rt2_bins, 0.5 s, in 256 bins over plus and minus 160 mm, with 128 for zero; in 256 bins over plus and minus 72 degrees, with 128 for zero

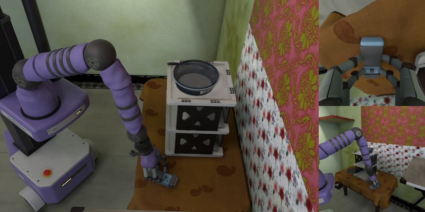R 573 146 39, 34 11 -93, -30 95 0, 42, tips 18 -28 147, 18 30 147, -18 24 146, -18 -24 147. Camera 998 -410 1146, -43 56 -71, 79 61 1

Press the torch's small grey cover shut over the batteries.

0 128 129 129 128 128 128 159 128 122 129 128 135 129 128 130 128 128 126 128
